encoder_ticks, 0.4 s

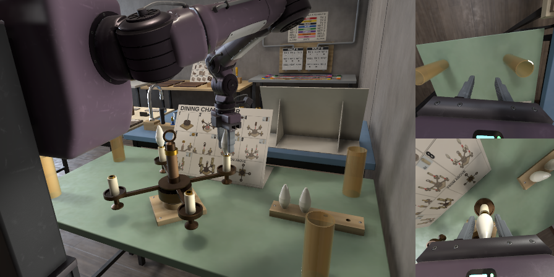R joints 110 42 -127 104 -64 10 7, 473 -217 968, -1 0 -100, -62 -79 0, 45. L joints 113 58 -124 85 -77 13 9, 511 405 1018, 0 0 -100, 96 -26 0, 46. Torso joints 802. Base. Camera -360 -500 1308, 87 36 -33, 37 -93 -5
3299,2522,606,3226,1317,2158,2130,45,3333,2713,642,3013,1168,2193,2150,46,802,0,0,2048

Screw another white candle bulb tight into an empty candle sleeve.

3294,2525,613,3226,1314,2154,1511,45,3332,2713,642,3013,1169,2193,2150,46,803,0,0,2048
